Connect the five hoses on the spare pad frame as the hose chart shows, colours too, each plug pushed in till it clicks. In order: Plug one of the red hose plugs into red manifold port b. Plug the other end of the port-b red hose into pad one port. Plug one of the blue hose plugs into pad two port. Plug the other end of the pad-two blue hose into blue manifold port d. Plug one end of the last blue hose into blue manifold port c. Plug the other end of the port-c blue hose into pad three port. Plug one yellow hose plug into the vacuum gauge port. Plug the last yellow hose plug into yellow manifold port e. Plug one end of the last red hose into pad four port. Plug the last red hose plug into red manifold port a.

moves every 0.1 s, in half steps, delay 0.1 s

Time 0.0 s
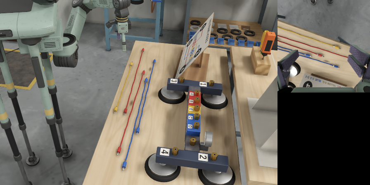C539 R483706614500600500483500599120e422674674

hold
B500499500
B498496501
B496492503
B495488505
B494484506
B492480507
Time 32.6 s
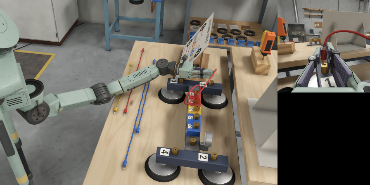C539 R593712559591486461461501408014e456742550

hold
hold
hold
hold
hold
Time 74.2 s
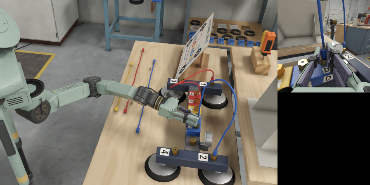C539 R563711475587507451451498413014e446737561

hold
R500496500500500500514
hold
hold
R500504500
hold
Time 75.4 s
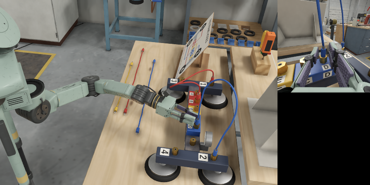C539 R558710478587508451451498413028e444737563

R430490525487496529500
R441496516484494535500
R444496513484494535500
R445498512486494536500
R447500510486494536500e477458519
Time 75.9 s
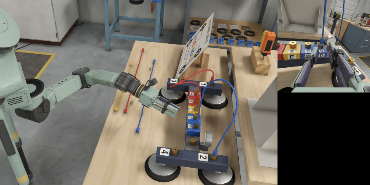C539 R540707484585524454459476412028e432731571

R448500512486494536500
R448500512484492535500
R451500512486490533500
R451500509487490534500
R452500510487488534500
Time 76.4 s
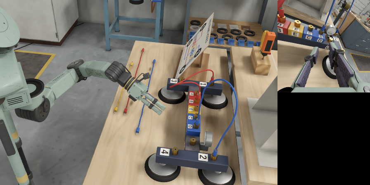C539 R527707487578544455476455414028e427722575

R454500512487486534500
R457502511490486534500
R457502511490484534500
R457502511490484534500
R459502511490484531500
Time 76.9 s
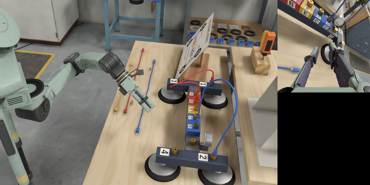C539 R514708491567562460504443418028e423713577

R462502511493482531500
R462504511493480531500
R464506510493480531500
R465506511493480531500
R468506511495478531500
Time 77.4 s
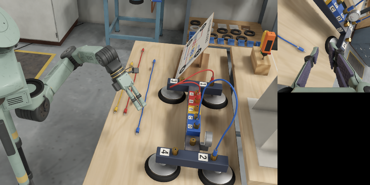C539 R503709494552578465537443427028e421703577

R471506511497476530500
R474508511497476530500
R476510511497476530500
R481512509500476530500
R482512508501474528500
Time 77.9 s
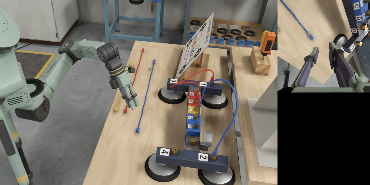C539 R497711497538588473564453439028e420695576

R486514509502474527500
R488514510502474527500
R490516510502474527500
R495516509502472527500
R506524508504472525500
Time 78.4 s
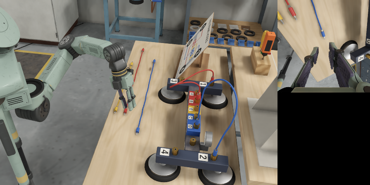C539 R493715499519597482588476459028e423684572

R520530508505472524500
R540538507508472524500
R553548505506474522500e561496467
R544564503505480515500e553516478
R531576502505488510500
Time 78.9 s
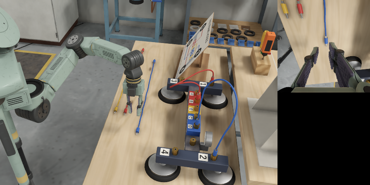C539 R502725501502599489598495479028e432681566

R514550502
R504518501
hold
hold
R500532494500498500500
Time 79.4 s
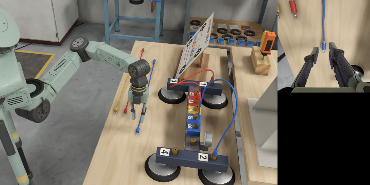C539 R505733501500600491598498482028e437684565

R500562492499496499500
R500568494
R499554499
R500534500
R500518500
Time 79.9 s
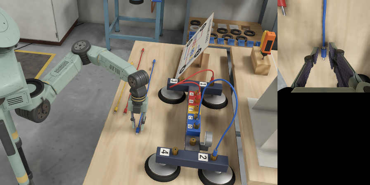C539 R505747500501600491599498484028e438690566

hold
R500502500500498500500
hold
R500500500500500500472
hold
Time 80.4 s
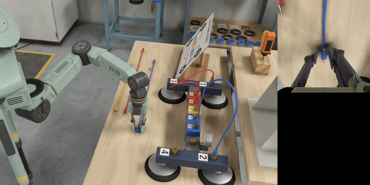C539 R505748500501600491599498484028e438691567

hold
hold
hold
hold
hold
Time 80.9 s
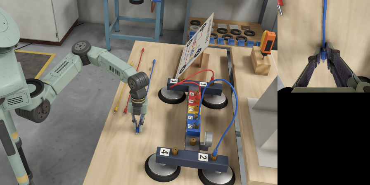C539 R505748500501600491599498484014e438691567

hold
hold
hold
R500466497501502499500
R498436490501504496500
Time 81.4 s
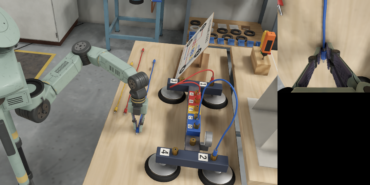C539 R505746500501600491599497484013e438689566

R493434469498514487500
R490452449496522480500
R491462439496526475500e497496500
R489466438498528473500
R489468438498528473500
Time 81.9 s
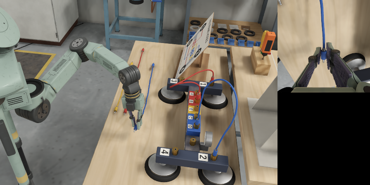C539 R502733487517598487591479465013e436685565

R489468438499526475500
R489468438499526475500
R488466437500528473500
R489466438502526472500
R489466438503526470500
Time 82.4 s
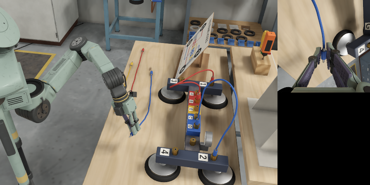C539 R500725472535592482575461447013e438682564

R491468442505524472500e519498485
R492468446505524472500e533520485
R501470455506524473500e531520488
R510472469507522471500e514504491
R519474485509522470500
